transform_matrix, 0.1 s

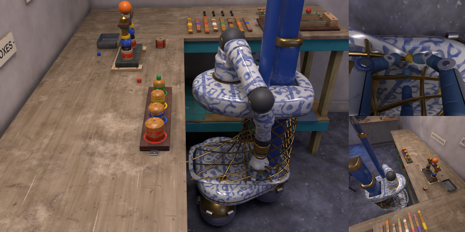R -87 163 295, 0 -1 -100, 100 1 0, 25, tips 0 -21 146, 18 10 145, -17 10 145. Base. Camera 252 1452 1517, 4 -83 -55, -100 -3 -2
matrix: -0.008 1.000 0.003 -0.087 1.000 0.008 -0.011 0.163 -0.011 0.003 -1.000 0.295; gripper: 0.025; thumb: 0.000 -0.021 0.146; index: 0.018 0.010 0.145; middle: -0.017 0.010 0.145
base: 0.000 0.000 0.000

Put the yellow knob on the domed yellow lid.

matrix: -0.019 1.000 0.003 -0.087 1.000 0.019 -0.009 0.163 -0.010 0.003 -1.000 0.284; gripper: 0.029; thumb: 0.000 -0.023 0.146; index: 0.019 0.011 0.147; middle: -0.020 0.012 0.147
